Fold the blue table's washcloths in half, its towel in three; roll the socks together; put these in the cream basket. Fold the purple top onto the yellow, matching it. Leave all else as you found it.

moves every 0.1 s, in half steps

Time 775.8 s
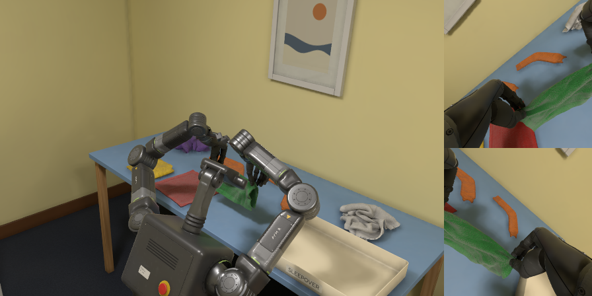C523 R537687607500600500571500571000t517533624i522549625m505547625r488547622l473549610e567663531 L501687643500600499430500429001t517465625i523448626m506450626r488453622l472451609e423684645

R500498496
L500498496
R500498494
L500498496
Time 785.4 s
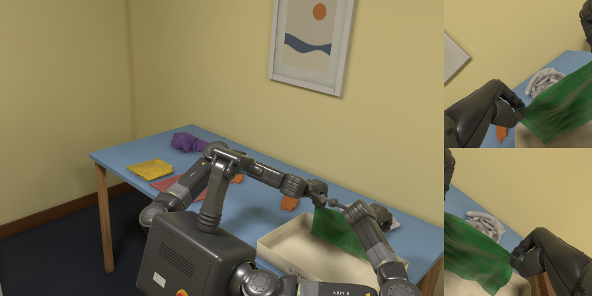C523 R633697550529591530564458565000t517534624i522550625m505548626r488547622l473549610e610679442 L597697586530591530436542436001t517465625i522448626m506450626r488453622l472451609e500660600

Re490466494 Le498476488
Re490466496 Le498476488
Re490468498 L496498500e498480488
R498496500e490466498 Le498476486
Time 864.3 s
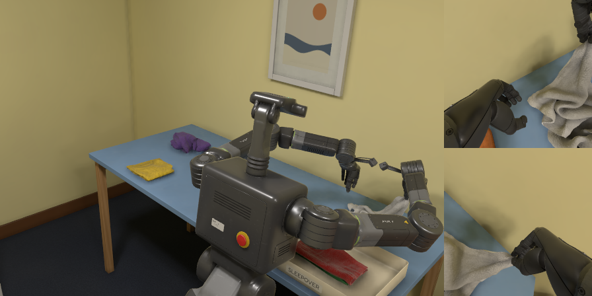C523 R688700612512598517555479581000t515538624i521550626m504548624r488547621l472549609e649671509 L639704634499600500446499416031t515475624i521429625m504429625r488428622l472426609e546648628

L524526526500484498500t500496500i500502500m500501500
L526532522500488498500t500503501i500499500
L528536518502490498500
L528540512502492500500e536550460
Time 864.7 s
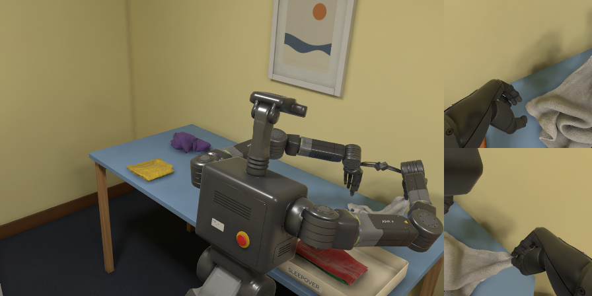C523 R687700612512598517555479581000t515538624i521550626m504548624r488547621l472549609e649671509 L645711639500600500453500412033t515477625i521429625m504429625r488428622l472426609e552653622

L526540508500492500500m500499500e534554458
L514528504
L504508502
L498498502502500498500
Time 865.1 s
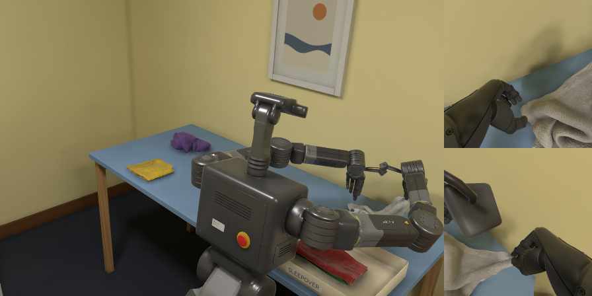C523 R688700612512598517555479581000t515538624i521550626m504548624r488547621l472549609e649671509 L648716639500600499456499410034t515477625i521429625m504428625r488428622l472426609e557660617

hold
hold
hold
L496510500
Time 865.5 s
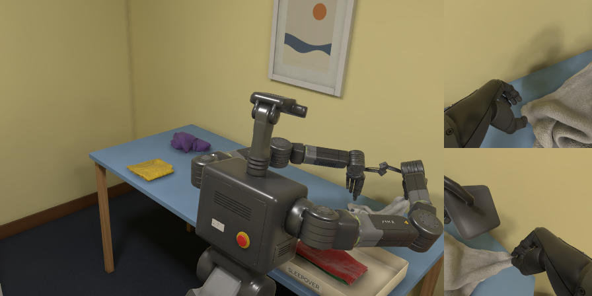C523 R688700612512598517555479581000t515538624i521550626m504548624r488547621l472549609e649671509 L648716640500600500456500410034t515477625i521429625m504428625r488428622l472426609e557660617

L496522500e502528494
L494528502
L494530502
L496528502
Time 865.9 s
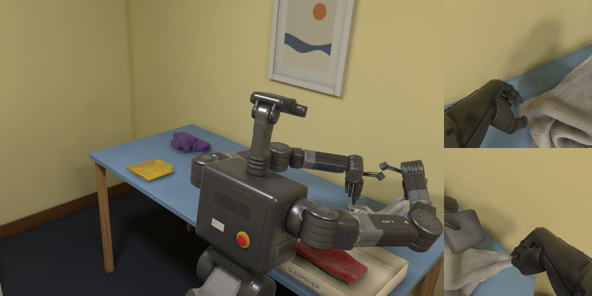C523 R687700612512598517555479581000t515538624i521550626m504548624r488547621l472549609e649671509 L648723640500600500456500410034t515477625i521429625m504428625r488428622l472426609e557665616

L496530502
L496528502
L496528502
L496518500
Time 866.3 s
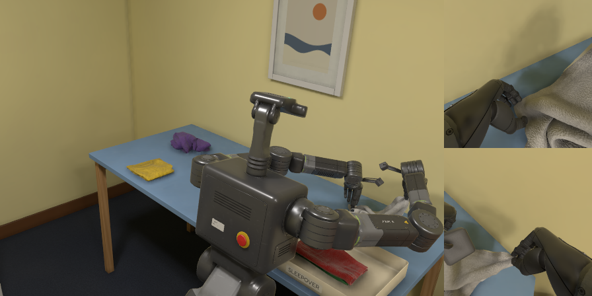C523 R687700612512598517555479581000t515538624i521550626m504548624r488547621l472549609e649671509 L648729640500600500456500410034t515477625i521429625m504428625r488428622l472426609e557668615

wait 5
L496496500
hold
hold
hold
L496500500
L496504500
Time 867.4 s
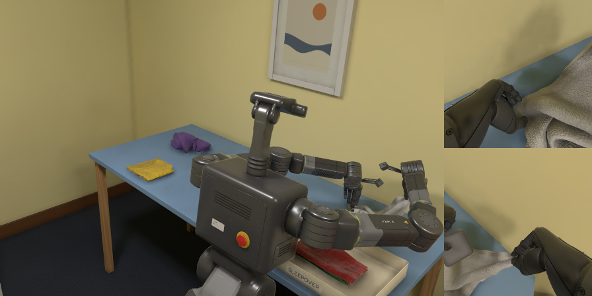C523 R688700612512598517555479581000t515538624i521550626m504548624r488547621l472549609e649671509 L647729640500600500456500410034t515477625i521429625m504428625r488428622l472426609e557669615

L496506500
L496504498
L496504498
L496504500
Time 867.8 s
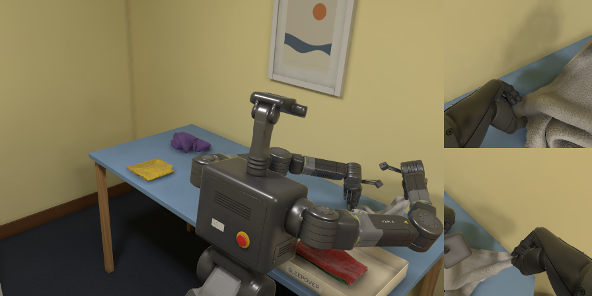C523 R687700612512598517555479581000t515538624i521550626m504548624r488547621l472549609e649671509 L647730640500600500456500410034t515477625i521429625m504428625r488428622l472426609e557669615

L496504500
hold
Li500499500
Lt500501499
Lt500497499i500502500m500502500r500503500l500503500
Lt500495500i500504500m500504500r500506500l500505500
Lt500496500l500505500
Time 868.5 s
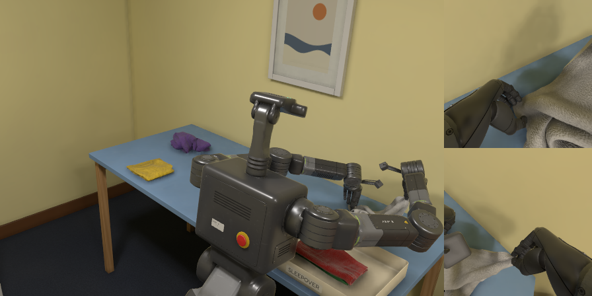C523 R687700612512598517555479581000t515538624i521550626m504548624r488547621l472549609e649671509 L647730641500600500456500410031t515476624i521430625m504430625r488431622l472429609e557670615

L496504498t500497500i500505500m500504500r500506500l500505500
Lt500496500i500505500m500504500r500506500l500505500
Lm500504500r500506500l500505500
Lt500496500i500505500m500504500r500506499l500505500
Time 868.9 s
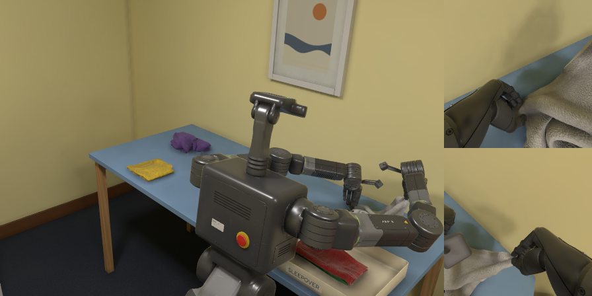C523 R687700612512598517555479581000t515538624i521550626m504548624r488547621l472549609e649671509 L647730641500600500456501410022t515472624i521435625m504435625r488438622l472435609e557670615

Lt500496500i500505500m500504500r500506499l500505500
Lt500496500i500505500m500504501r500506500l500505500
Lt500495500i500505500m500504501l500505500
Lt500495500i500506500m500504500r500505500l500505500
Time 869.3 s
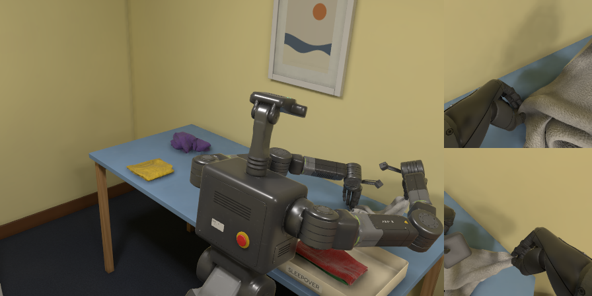C523 R687700612512598517555479581000t515538624i521550626m504548624r488547621l472549609e649671509 L648730641500600500456501410014t515469624i521440626m504440625r488445622l472441609e557670615

Lt500495500i500506500m500505500r500506500l500505500
Lt500495500i500506500m500505500l501505500
Lt500494500i500507500m500505500r500505500l501505500
Lt500494500i500507499m500505500l500505500
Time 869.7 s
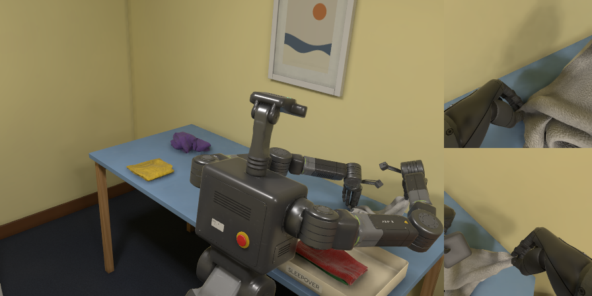C523 R687700612512598517555479581000t515538624i521550626m504548624r488547621l472549609e649671509 L648730641500600500456501410004t515465625i521446626m504445626r487451622l472447609e557670615

Lt500492499i500508498m500505500l500504500
Lt500496499i500504499m500506500
Lm500504499
Lt501483495i499510497m500504498
Lt503471489i498516494m500506496
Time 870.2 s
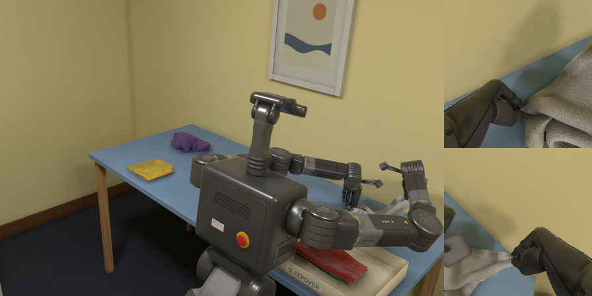C523 R687700612512598517555479581000t515538624i521550626m504548624r488547621l472549609e649671509 L648730641500600500456501410002t515465626i521448626m504448626r487453622l472451609e557670615

L496504498t504462483i498521491m501509495
hold
Lm501509495
hold
Li499521491
L494504500
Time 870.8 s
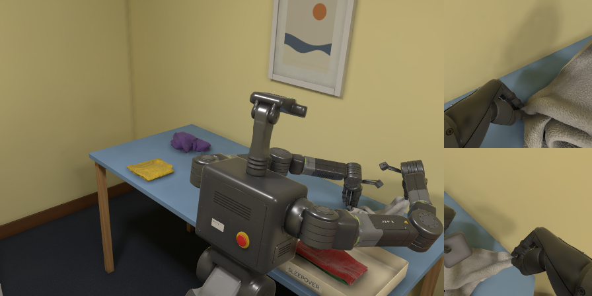C523 R687700612512598517555479581000t515538624i521550626m504548624r488547621l472549609e649671509 L648730640500600500456500410000t514464626i520448626m504448626r487453622l472451609e557670615

hold
hold
L496506498
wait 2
R496498500500502500500 L494488502502502498500
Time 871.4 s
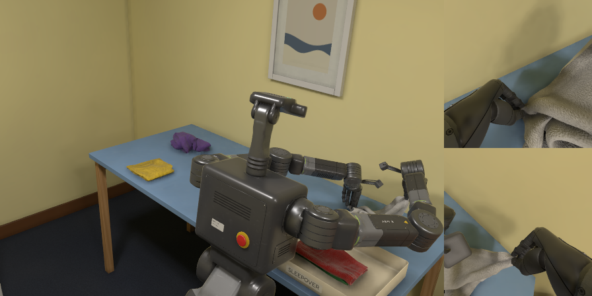C523 R687700612512598517555479581000t515538624i521550626m504548624r488547621l472549609e649671509 L647730641500600500456500410000t515463626i522448626m504448626r487453622l472451609e557670615

R494496498500504500500 L490472508504506498500
R492496498500506500500 L488458512506508496500
R492492496500506500500 L488452510506508496500
R490494496500506500500 L490450508506508496500
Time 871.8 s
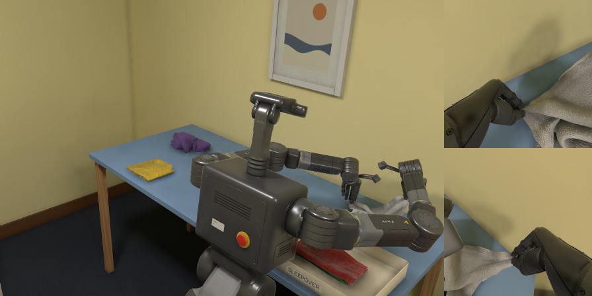C523 R687699612512598517558479579000t515538624i521550626m504548624r488547621l472549609e649671509 L646722643503600504452505413000t515463626i522448626m504448626r487453622l472451609e553666621

R492494494500506500500 L488452508506508498500
R492494494 L488454508506508498500
R492494494500504500500 L488456508504508496500
R490492494502506498500 L488454508506508496500e480474520
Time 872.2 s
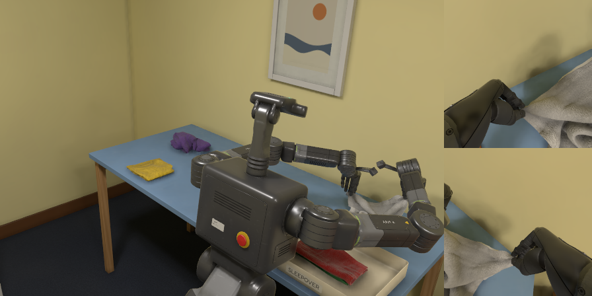C523 R685699611513598516560479577000t515538624i521550626m504548624r488547621l472549609e649671508 L644714644505600508447509416000t515463626i522448626m504448626r487453622l472451609e549662626

R490490492502506498500 L486454506506508494500e480472522
R488488492502504498500 L484456504508508494500
R488486492502504498500 L484456504508508494500
R486484492502504498500 L484454504508508494500
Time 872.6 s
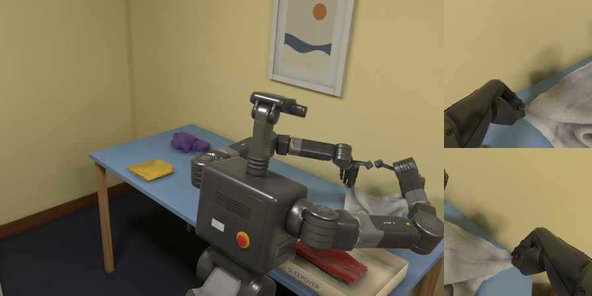C523 R684697609515597517563477575000t515538624i521550626m504548624r488547621l472549609e650671506 L642705646510599513443516420000t515463626i522448626m504448626r487453622l472451609e544657630

R486482490502506498500 L484454502506508494500
R486480488502506498500 L480456502506508496500
R486480488502506498500 L480456500508508496500
R484478488502504498500 L480456498508508494500
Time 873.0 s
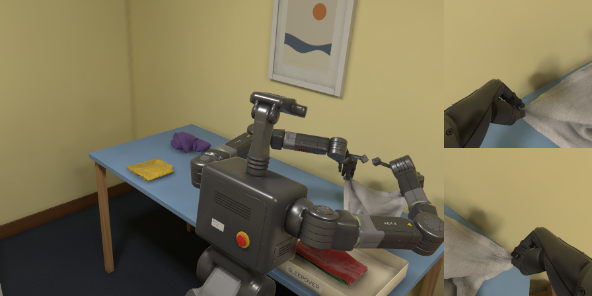C523 R681693607517597518565475572000t515538624i521550626m504548624r488547621l472549609e650670504 L639697646514598517439522424000t515463626i522448626m504448626r487453622l472451609e539653634

R484480488502504498500 L482458500508506494500
R490484492 L486472500
L492488500
Le502494498
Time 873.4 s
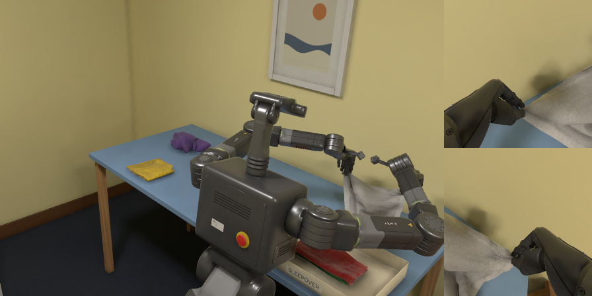C523 R680691606518597519566474571000t515538624i521550626m504548624r488547621l472549609e650669502 L637692646516597520438526426000t515463626i522448626m504448626r487453622l472451609e536651636

hold
hold
R496498498
hold
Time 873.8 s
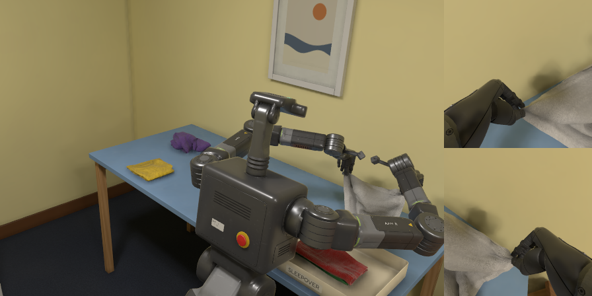C523 R680691606518597519566474571000t515538624i521550626m504548624r488547621l472549609e650669502 L637692646516597520438525426000t515463626i522448626m504448626r487453622l472451609e536650636

hold
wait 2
R490478488502502498500 L492478492502504496500
R482460478506502494500 L484458484506506494500
R478446470508502492500 L480446478508506492500
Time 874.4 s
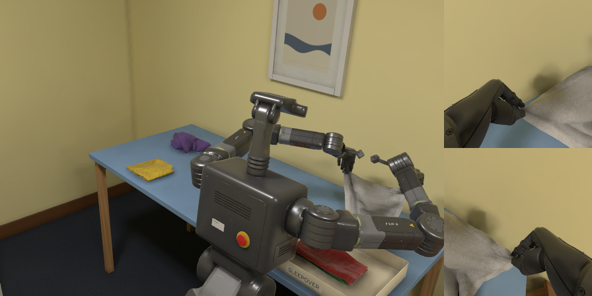C523 R679688604519596520566472570000t515538624i521550626m504548624r488547621l472549609e651668500 L636688645518596521437528427000t515463626i522448626m504448626r487453622l472451609e534648637

R480448470506502494500 L480448478506506494500
R482448472506504494500 L482446480506506494500
R484450474506504494500 L484448482506506494500e484472504
R482450474506502494500 L484448480508506492500e486470502
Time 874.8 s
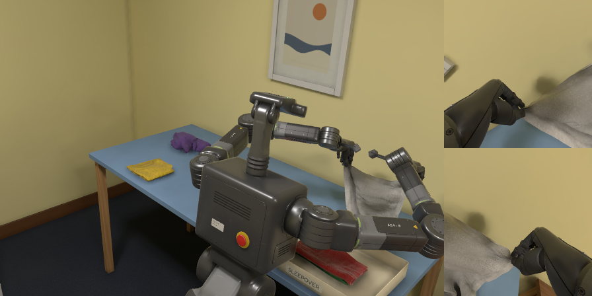C523 R676678598524594524566466567000t515538624i521550626m504548624r488547621l472549609e651666494 L633678641524594525436534431000t515463626i522447626m504448626r487453622l472451609e530644639

R482446474506502494500 L482446480508506494500
R482446476506502494500 L482444480506506494500
R484446476506504492500 L484444482506504494500
R486448476506502494500 L484446482506504492500
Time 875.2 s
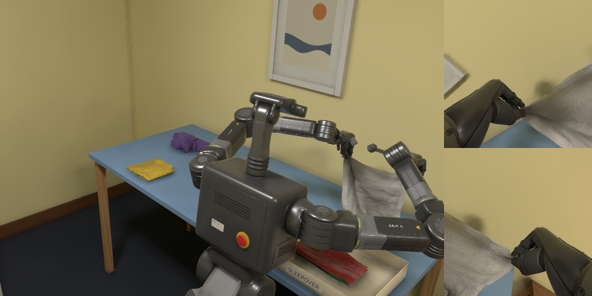C523 R673668593529592528566460564000t515538624i521550626m504548624r488547621l472549609e652663491 L631668637529592528435540436000t515463626i522447626m504448626r487453622l472451609e527638639

R486446478506502494500 L484448482506504492500
R488444478506500494500 L484444482506502494500e490470496
R486444480506500492500 L486446482506500494500
R488444478506500492500 L486444482506500494500
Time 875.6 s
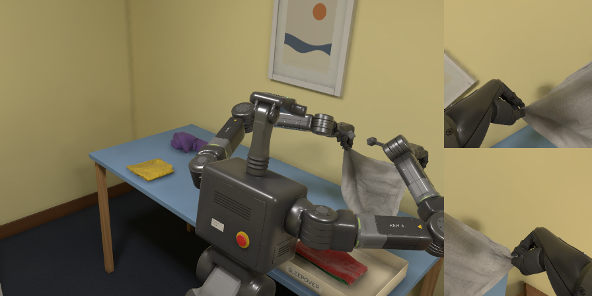C523 R671657589533589532564454562000t515538624i521550626m504548624r488547621l472549609e652659488 L629657634533589532436546438000t515462625i522447626m504448626r487453622l472451609e525633638

R488446478506500494500 L486446482506500494500
R488444480506500494500 L486444484506500492500
R488444482506500494500 L486444484506500492500
R488442482506500492500 L484444484508500492500
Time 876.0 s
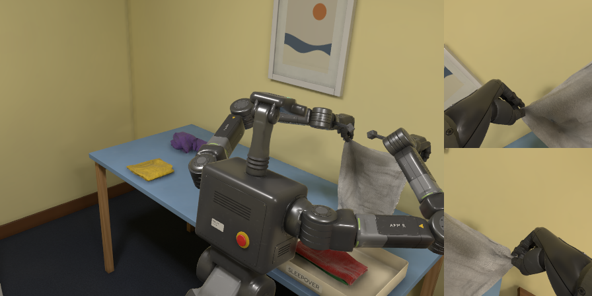C523 R670647585537586535562449560000t515538624i521550626m504548624r488547621l472549609e652656485 L627646630538586535438552441000t515462625i522447626m504448626r487453622l472451609e524629637

R490442482506500492500 L486444482508500494500e492470490
R490442482506500494500 L486444482506500494500
R492446484506500494500 L488448486506500494500
R494464490 L490464492
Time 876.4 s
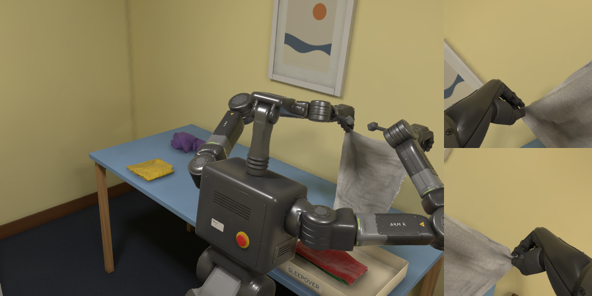C523 R668636582540583539559444557000t515538624i521550626m504548624r488547621l472549609e651652484 L624636627541582539441557443000t515462625i522447626m504448626r487453622l472451609e523624635

R496484496502500498500
hold
L498498500
hold
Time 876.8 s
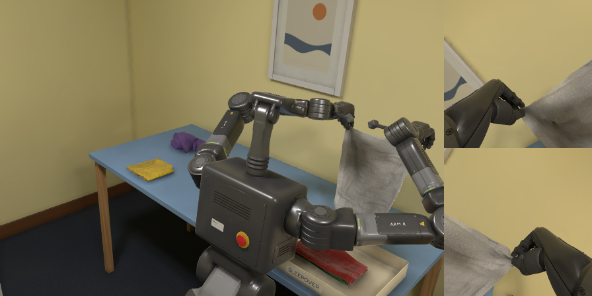C523 R668634581541582540559443557000t515538624i521550626m504548624r488547621l472549609e651652484 L624634627542582540441558444000t515462625i522447626m504448626r487453622l472451609e522623635

hold
hold
R494496500
hold
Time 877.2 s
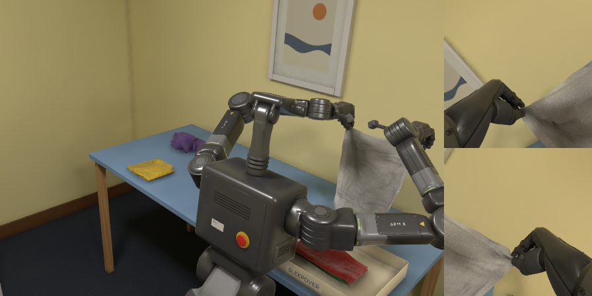C523 R668634581541582540559443557000t515538624i521550626m504548624r488547621l472549609e651652484 L624634627542582540441558444000t515462625i522447626m504448626r487453622l472451609e522623635

hold
hold
hold
R496490500 L496490500e506508502
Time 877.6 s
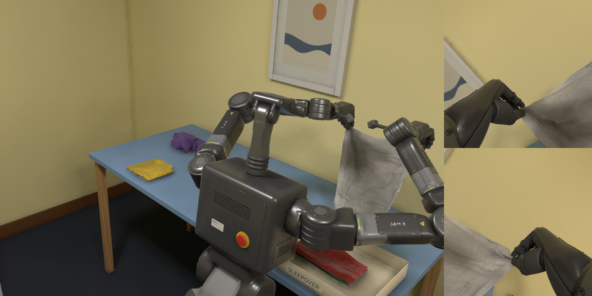C523 R668634581541582540559443557000t515538624i521550626m504548624r488547621l472549609e651652484 L624634627542582540441558444000t515462625i522447626m504448626r487453622l472451609e522623635

R494476498e496482500 L494476498500500498500e512516504
R494458498502500498500e492466496 L494460496e516514502
R494446496e490452494 L494448498e518506498
R494440498e490448498 L494440498e518500494
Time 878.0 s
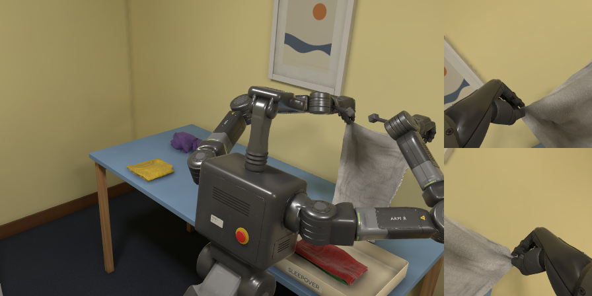C523 R668626581542581541559442556000t515538624i521550626m504548624r488547621l472549609e650645484 L624627626542581540441558444000t515462625i522447626m504448626r487453622l472451609e525625635

R496446500e490448500 L496444500e516494492
R498448502e490448500 L498448500e512486490
R498454502e490450496 L498454502e508480490
R498450500e492448496 L498452502e508478492
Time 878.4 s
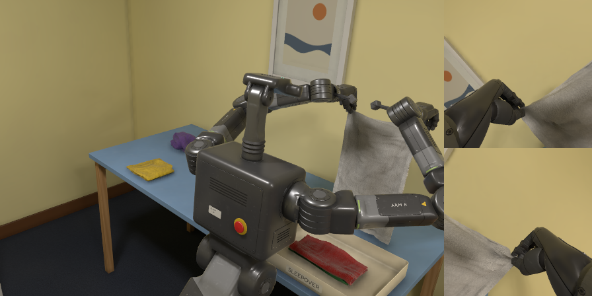C523 R668616581542581540559442557000t515538624i521550626m504548624r488547621l472549609e648635483 L624616626542581540441558444000t515462625i522447626m504448626r487453622l472451609e527622634

R498452500e492450496 L498452500e508480490
R496458500e494454498 L496458500e508480492
R496462500e494460498 L498462502e508484492
R498458500e494458500 L498460502e508482492
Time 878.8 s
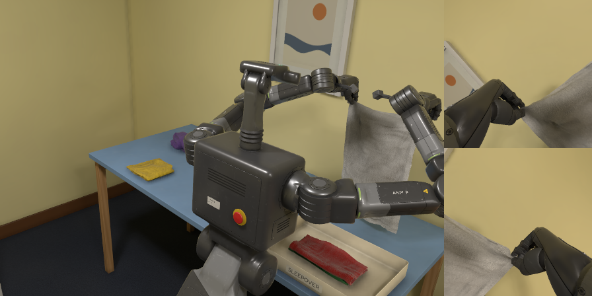C523 R668608581542582540559442557000t515538624i521550626m504548624r488547621l472549609e647626482 L624608626542581540441558444000t515462625i522447626m504448626r487453622l472451609e529618632

R498452502500500500500e494452500 L498456500e510480490
R498456502e496454500 L496456500e512482490
R496458500e496456498 L496460502e514488488
R498462500e496458496 L498462502e514492486
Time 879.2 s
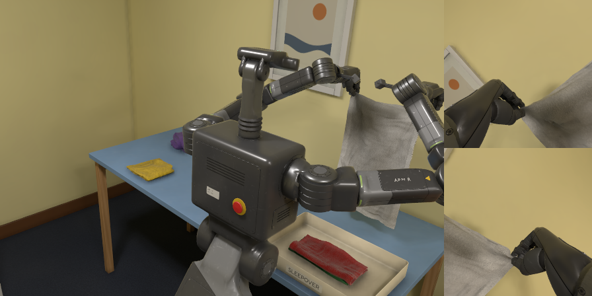C523 R668599581541582540559442557000t515538624i521550626m504548624r488547621l472549609e646617482 L624600627542581540441558444000t515462625i522447626m504448626r487453622l472451609e531615630

R498472500e498464496 L498472502e516502488
R498486500 Le514516490
R496494502500500500500
hold
